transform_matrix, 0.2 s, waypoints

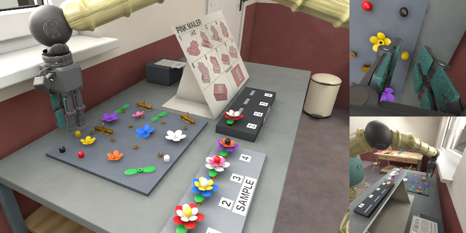R 951 -27 65, -1 0 -100, 94 -35 -1, 29. Base. Camera 594 529 404, 13 -87 -48, -99 -16 1
matrix: 0.352 0.936 -0.006 0.951 0.936 -0.352 0.005 -0.027 0.002 -0.007 -1.000 0.065; gripper: 0.029
base: 0.000 0.000 0.000

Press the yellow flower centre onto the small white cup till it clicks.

matrix: 0.352 0.936 0.002 0.951 0.936 -0.352 0.007 -0.026 0.007 0.000 -1.000 0.061; gripper: 0.023
